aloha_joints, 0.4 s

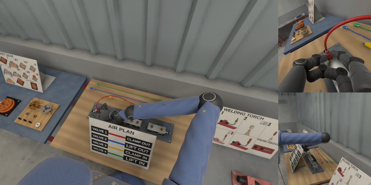R joints 91 15 -115 123 -10 -27 -152, 528 327 89, 13 83 -55, 85 -37 -37, 0, tips 0 -2 170, 15 25 177, -15 -25 119. Torso joints 707. Base. Camera 195 -134 1063, 52 19 -84, 33 -94 -1
[1.587, 0.260, -2.006, 2.144, -0.171, -0.471, -2.647, 0.00, 0.000, -0.002, 0.170, 0.015, 0.025, 0.177, -0.015, -0.025, 0.119, 0.707, 0.000, 0.000, 0.000]

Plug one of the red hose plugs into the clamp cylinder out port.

[1.588, 0.260, -2.005, 2.144, -0.171, -0.467, -2.645, 0.00, 0.000, -0.018, 0.171, 0.015, 0.038, 0.177, -0.015, -0.025, 0.119, 0.707, 0.000, 0.000, 0.000]
